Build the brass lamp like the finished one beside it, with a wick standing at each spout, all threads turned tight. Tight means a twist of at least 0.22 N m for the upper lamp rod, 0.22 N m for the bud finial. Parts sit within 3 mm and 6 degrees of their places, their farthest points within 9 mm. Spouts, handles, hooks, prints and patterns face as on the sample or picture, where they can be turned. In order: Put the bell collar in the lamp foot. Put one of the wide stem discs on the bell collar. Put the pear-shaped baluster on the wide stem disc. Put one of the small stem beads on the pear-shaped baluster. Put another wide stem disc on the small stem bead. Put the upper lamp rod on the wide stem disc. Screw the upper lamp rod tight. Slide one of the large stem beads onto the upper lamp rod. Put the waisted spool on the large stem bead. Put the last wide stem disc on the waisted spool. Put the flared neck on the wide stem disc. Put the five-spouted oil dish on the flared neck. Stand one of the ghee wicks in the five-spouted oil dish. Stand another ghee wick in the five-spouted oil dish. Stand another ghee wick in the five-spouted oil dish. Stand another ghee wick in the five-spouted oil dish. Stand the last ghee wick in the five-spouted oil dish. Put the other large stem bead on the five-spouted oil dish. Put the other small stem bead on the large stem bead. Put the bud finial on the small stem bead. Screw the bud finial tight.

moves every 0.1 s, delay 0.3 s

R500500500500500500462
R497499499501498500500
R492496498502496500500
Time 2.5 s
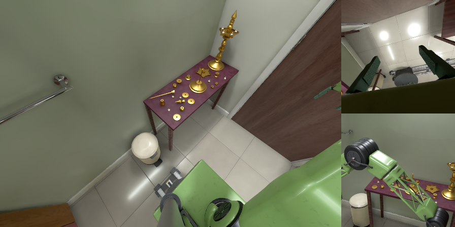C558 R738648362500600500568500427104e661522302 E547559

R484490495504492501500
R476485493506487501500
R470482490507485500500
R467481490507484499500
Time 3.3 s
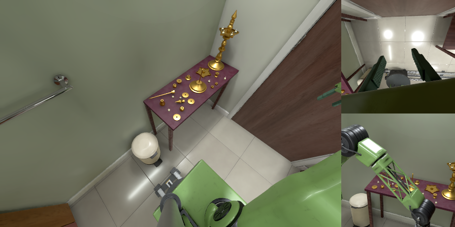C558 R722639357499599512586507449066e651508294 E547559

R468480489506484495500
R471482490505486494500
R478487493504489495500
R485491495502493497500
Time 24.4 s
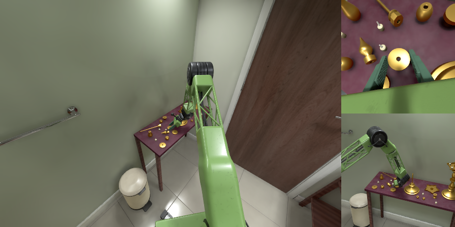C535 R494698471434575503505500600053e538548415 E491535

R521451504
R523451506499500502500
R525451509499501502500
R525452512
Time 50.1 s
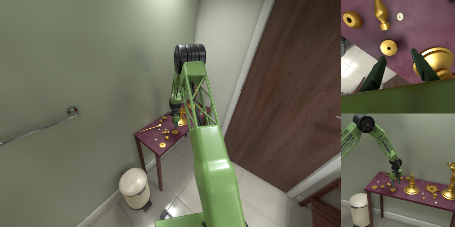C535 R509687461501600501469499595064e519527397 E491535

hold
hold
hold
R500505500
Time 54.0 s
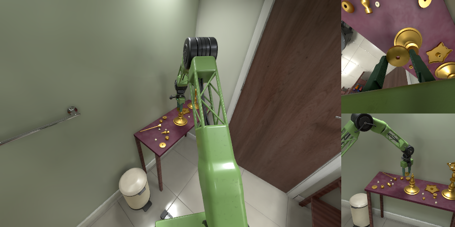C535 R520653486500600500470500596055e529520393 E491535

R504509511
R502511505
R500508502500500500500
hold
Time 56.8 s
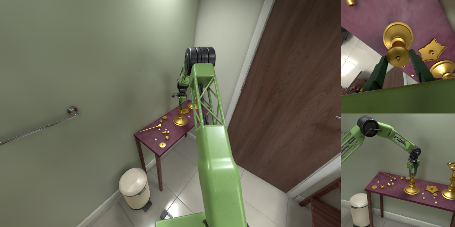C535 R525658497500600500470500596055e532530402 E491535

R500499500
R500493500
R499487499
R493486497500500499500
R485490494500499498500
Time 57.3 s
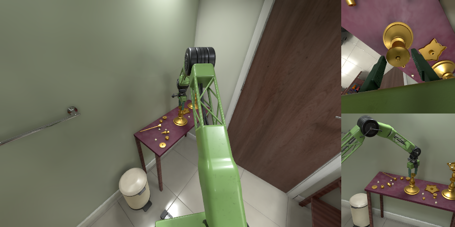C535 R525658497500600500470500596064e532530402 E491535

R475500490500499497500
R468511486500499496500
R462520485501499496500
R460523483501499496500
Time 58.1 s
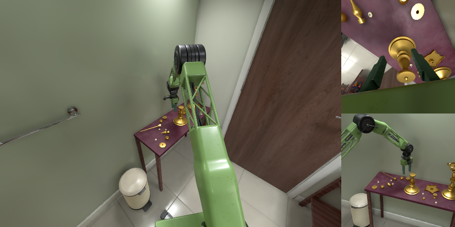C535 R506660489508600501469501595064e518527398 E491535

R466533486502498497500
R466533486502498497500
R470532488501498498500
R475528490501499498500
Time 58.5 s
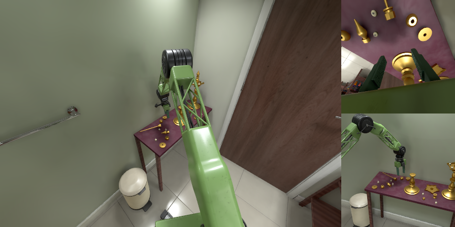C535 R489673483514599504466501594064e504532398 E491535

R482521493501499499500
R487514495
R494506498
hold
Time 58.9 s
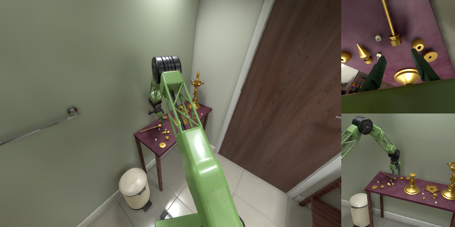C535 R476687477518598506463501593064e492540400 E491535

hold
hold
R500500500500500499477
hold
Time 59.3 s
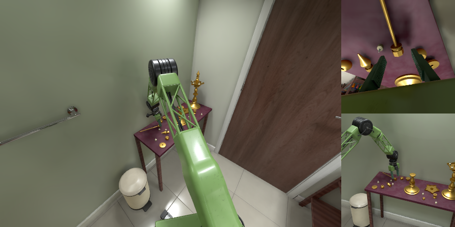C535 R473691476518598507463500593064e489542401 E491535

hold
hold
hold
hold
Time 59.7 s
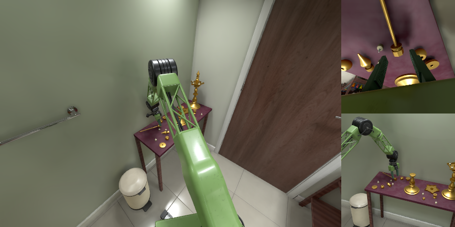C535 R473691476519598507463501593049e489542401 E491535

hold
R500504500
R500510500
R501517500
R501521500
R500518500
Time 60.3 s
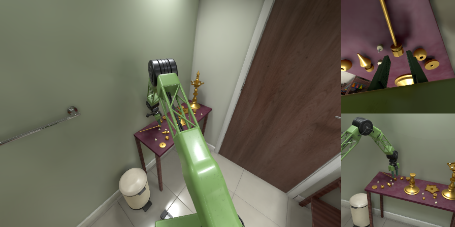C535 R473691476519598507463501593041e489543401 E491535

R499512500
R500505499
R500502500
hold
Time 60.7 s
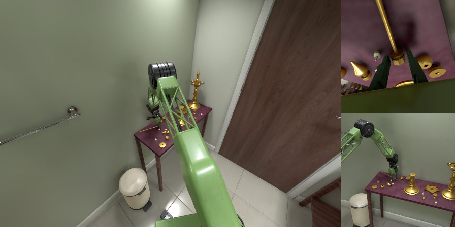C535 R473699476519598507463501593041e488548404 E491535

hold
R500500500501500500460
hold
hold
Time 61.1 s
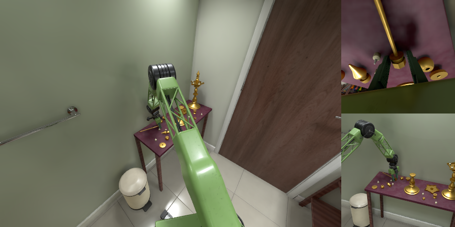C535 R473701476519598507463501593041e487549404 E491535

hold
hold
hold
hold
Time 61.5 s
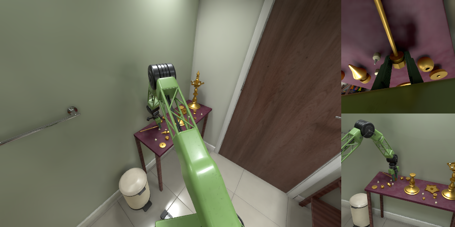C535 R473701476519598508463500593032e487548404 E491535

hold
R501493500500500501500
R502485499501501502500
R506478498503504504500
R510475497505507506500
R513476496507510508500
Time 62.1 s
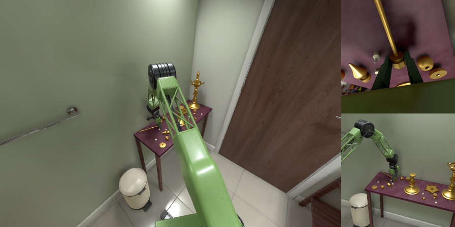C535 R473699476519598508463499593031e488548404 E491535

R514479494508511509500
R516482495508511509500
R516482495509512509500
R515483496508512510500
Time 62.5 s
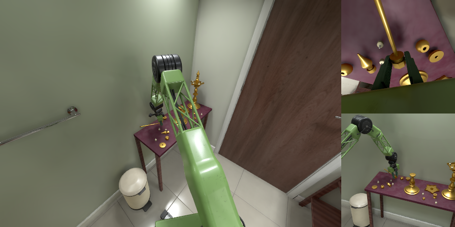C535 R478689475511598515475488596031e494537399 E491535

R515483497508511510500
R515483498508511510500
R514484498508511510500
R515484500508511511500
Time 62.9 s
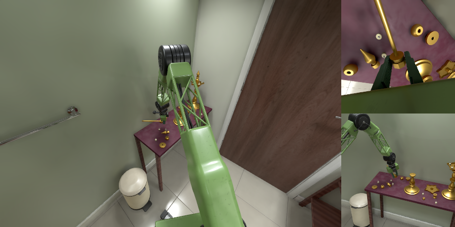C535 R485682473501596527495473596031e502527393 E491535

R514485500507511511500
R514484501507511511500
R514484502508511511500
R513486503508510512500
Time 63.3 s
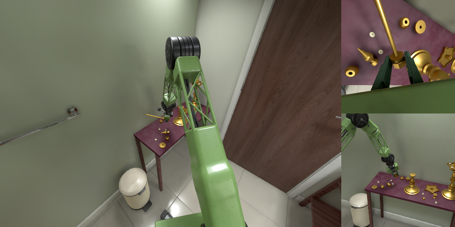C535 R491675472492592539517463591031e510520389 E491535

R513486505508510512500
R513485506507510512500
R514485506507510512500
R514485508508510513500
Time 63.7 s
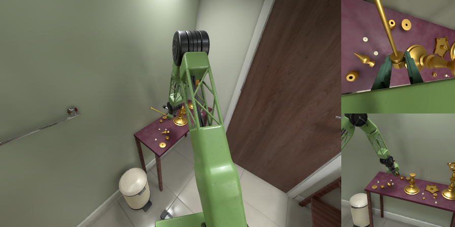C535 R497669474484584552538457582031e518515386 E491535

R513486509508510513500
R514486510508509513500
R513486511508509513500
R513486512508509513500
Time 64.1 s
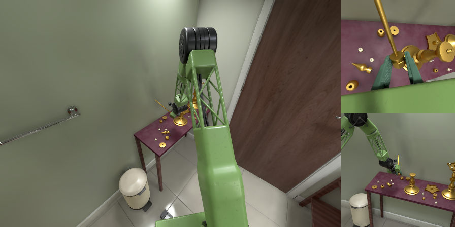C535 R503662477478574564558458569031e524513385 E491535

R513486513508508513500
R513486514508507514500
R513487515508507514500
R513487516509507514500
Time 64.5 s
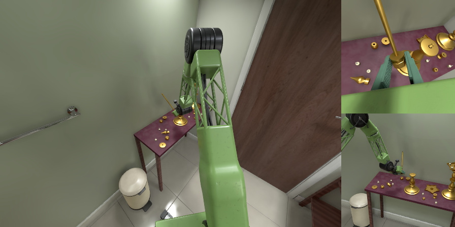C535 R509656482474561575575464555031e530513386 E491535

R512487517509507514500
R513487518509506514500
R512487518509505514500
R512488519509505515500
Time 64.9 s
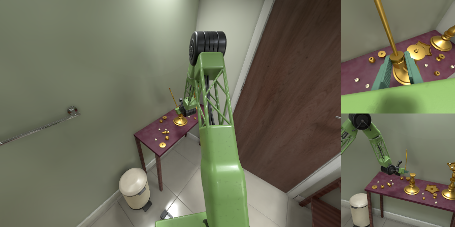C535 R515651489472545584587475543031e535515389 E491535

R511488519509504514500
R510492517509503512500
R508496514508502510500
R505502509505501506500
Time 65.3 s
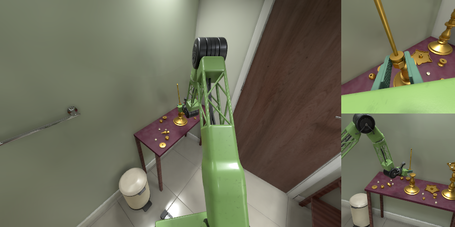C535 R520645498471528592594491533031e539520394 E491535

R503507504502501503500
R501505502
R500501501
R500499499501500500500
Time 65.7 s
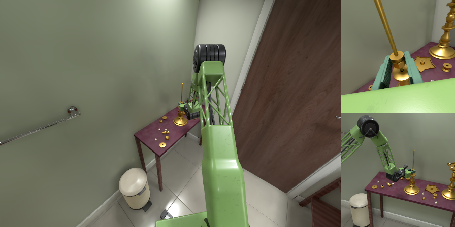C535 R523645503470515594595499530031e542527400 E491535

hold
hold
hold
R500502500
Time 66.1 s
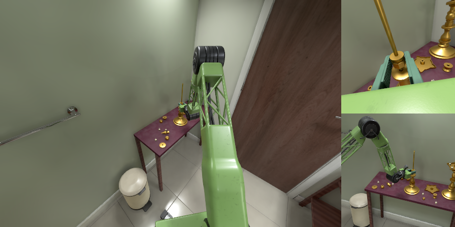C535 R523646503471514595596500530031e542529401 E491535

R500504500
R500505500
R500504500
R500504500
R500504500
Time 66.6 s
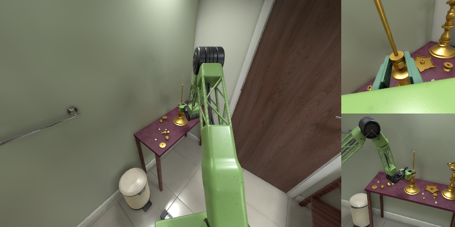C535 R523647503471514595596500530031e542530402 E491535

R500504500
R500504500
R500503500
hold
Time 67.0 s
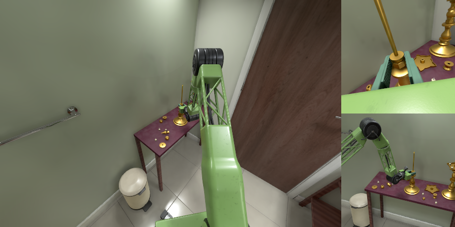C535 R523649503471514595596500530031e542532403 E491535

hold
R500500500
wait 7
R500500500500500500510
hold
R501501500
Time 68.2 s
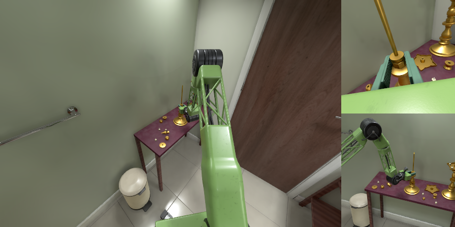C535 R523650503471514595596500530031e542532404 E491535

hold
hold
R501499494
R504498486499500499500
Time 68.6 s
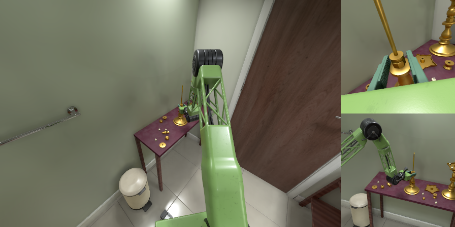C535 R523650503471514595596500530042e542533404 E491535

R509496478497501496500
R514495473493502492500
R516494472490502489500
R516493474488501487500
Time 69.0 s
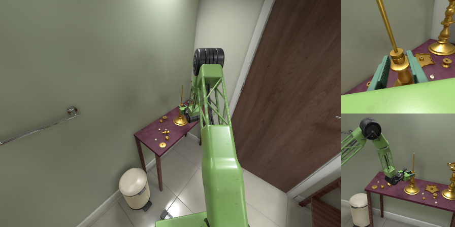C535 R525650499471516594596499529042e543531403 E491535

R515492477488501486500
R515489479488501486500
R514487481487500486500
R513484483487499485500
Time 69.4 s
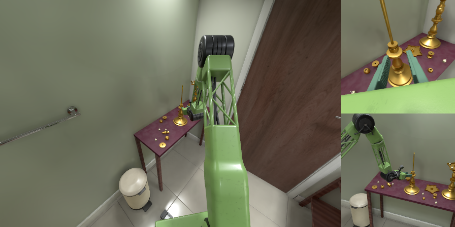C535 R532647487478534591595487528042e545519392 E491535

R512481485487498485500
R510479487487498486500
R509475490487497486500
R507471492487496486500
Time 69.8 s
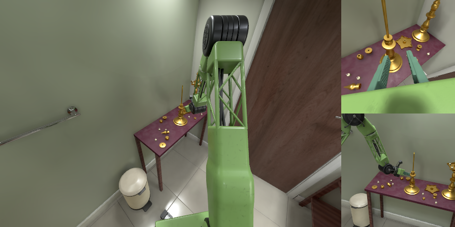C535 R538641479487554583590471533042e545505377 E491535

R505467496487495487500
R502464500487494488500
R500463503487494489500
R498462505487493490500
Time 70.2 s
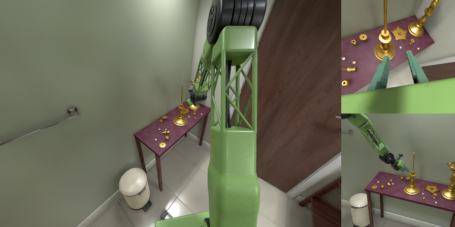C535 R541629475496571571581461544042e543493362 E491535

R497465508486492491500
R495469510486491492500
R492475513486491493500
R490479514485490495500
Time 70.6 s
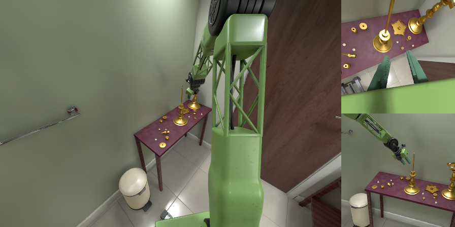C535 R541612477502583555568459560042e541487352 E491535

R488485515485490496500
R487488516485490497500
R486493519485489498500
R485498521485489499500
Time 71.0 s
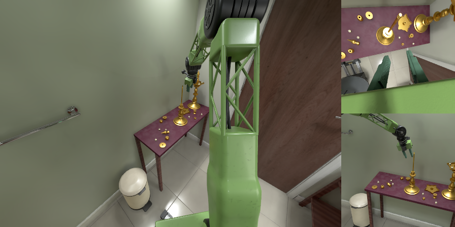C535 R537602482503593536555468578042e539489355 E491535

R483503521486489500500
R483507521487490500500
R487514518490492500500
R491523512493494501500
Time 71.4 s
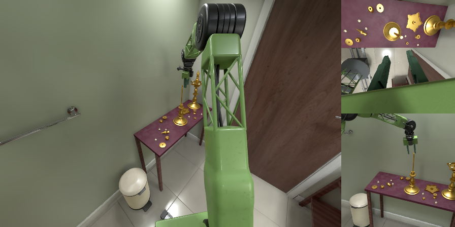C535 R531599490502599514540486591042e536498369 E491535

R495524506496497501500
R498521503499499500500
R499512500
hold
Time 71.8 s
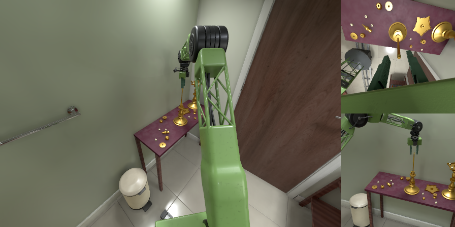C535 R525606497500600500529500596042e534511385 E491535

hold
R500500500
R500500500500500500460
R500500500500500500460
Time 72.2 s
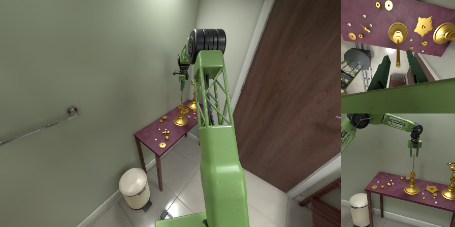C535 R525610497500600500529500596042e533513387 E491535

R500500500500500500460
hold
hold
hold
hold
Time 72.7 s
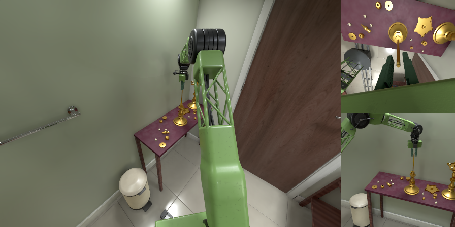C535 R525610497500600500529500596016e533513387 E491535

R500500500500511500500
R500500500500527500500
R500500500500536500500
R500500500500539500500
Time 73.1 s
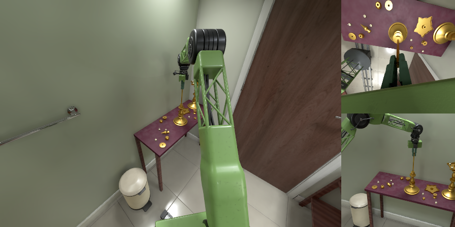C535 R525610497500600500529500596007e533514387 E491535

R500500500500540500500
R500500500500540500500
R500500500500540500500
R500500500500540500500
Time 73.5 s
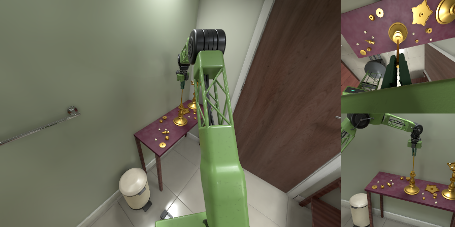C535 R525610497500600500571500571007e533514387 E491535

R500500500500539500500
R500500500500539500500
R500500500500540500500
R501500500500540500500
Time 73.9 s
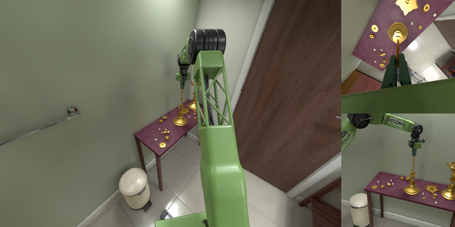C535 R525610497500600500599500517007e533514387 E491535

R501500500500540500500
R501500500500540500500
R501500500500539500500
R501500500500539500500
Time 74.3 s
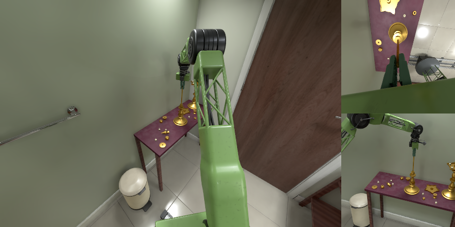C535 R525610497500600500591500458007e533514387 E491535

R501500500500540500500
R501500500500540500500
R501500500500540500500
R501500500500540500500
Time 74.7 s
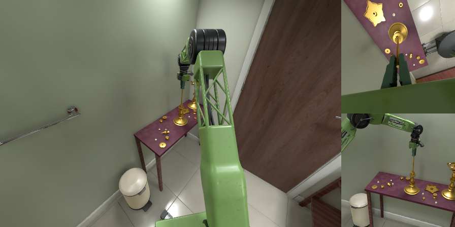C535 R525610497500600500551500414007e533514387 E491535

R501500500500540500500
R501500500500539500500
R501500500500539500500
R501500499500540500500
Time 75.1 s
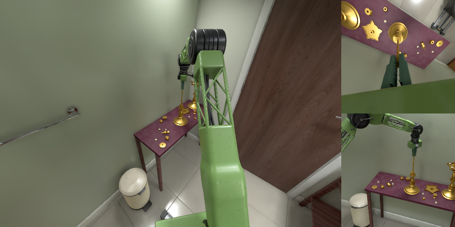C535 R525611497499600500492500400007e533514387 E491535

R501500499500540500500
R501500499500540500500
R501500500500540500500
R500500500500533500500
